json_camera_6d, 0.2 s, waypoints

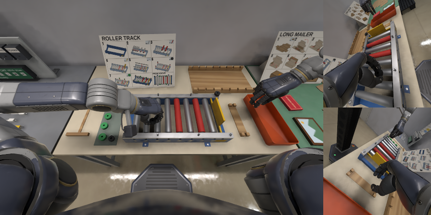R 433 -18 497, 0 56 83, -98 15 -10, 26, tips 15 26 125, 24 67 125, 6 68 125, -10 41 66, -21 40 59. L -37 55 471, 0 56 83, -89 38 -26, 19, tips 15 -28 124, 24 -63 125, 6 -63 125, -10 -42 56, -22 -42 51. Base. Head 0 56. Camera 555, 0 -56 -83
{"right": {"position": [0.433, -0.018, 0.497], "rotation": [0.178, 0.817, -0.548, -0.984, 0.148, -0.098], "gripper": 0.026, "thumb": [0.015, 0.026, 0.125], "index": [0.024, 0.067, 0.125], "middle": [0.006, 0.068, 0.125], "ring": [-0.010, 0.041, 0.066], "little": [-0.021, 0.040, 0.059]}, "left": {"position": [-0.037, 0.055, 0.471], "rotation": [0.459, 0.734, -0.500, -0.888, 0.379, -0.259], "gripper": 0.019, "thumb": [0.015, -0.028, 0.124], "index": [0.024, -0.063, 0.125], "middle": [0.006, -0.063, 0.125], "ring": [-0.010, -0.042, 0.056], "little": [-0.022, -0.042, 0.051]}, "base": [0.000, 0.000, 0.000], "head": [0.001, 0.978]}

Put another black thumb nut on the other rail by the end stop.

{"right": {"position": [0.433, -0.018, 0.497], "rotation": [0.177, 0.817, -0.548, -0.984, 0.147, -0.099], "gripper": 0.026, "thumb": [0.015, 0.026, 0.125], "index": [0.024, 0.067, 0.125], "middle": [0.006, 0.068, 0.125], "ring": [-0.010, 0.041, 0.066], "little": [-0.022, 0.040, 0.059]}, "left": {"position": [0.015, 0.059, 0.466], "rotation": [0.497, 0.721, -0.483, -0.868, 0.412, -0.278], "gripper": 0.005, "thumb": [0.016, -0.045, 0.119], "index": [0.023, -0.056, 0.123], "middle": [0.006, -0.054, 0.122], "ring": [-0.010, -0.042, 0.056], "little": [-0.021, -0.041, 0.051]}, "base": [0.000, 0.000, 0.000], "head": [0.002, 0.978]}
